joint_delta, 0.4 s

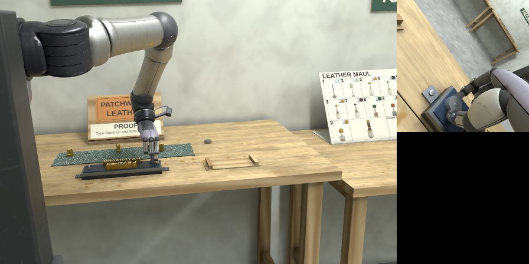R joints 103 47 31 84 121 84 11, 366 -322 35, -7 0 -100, -99 -12 7, 10, tips 11 23 104, 14 54 105, 5 38 53, -9 36 47. Torso joints 837. Base. Camera -750 -312 435, 95 -12 -28, -14 -99 -3

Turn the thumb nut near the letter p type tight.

R501496499503493500493490t507516495i501485495m500500500r500500500
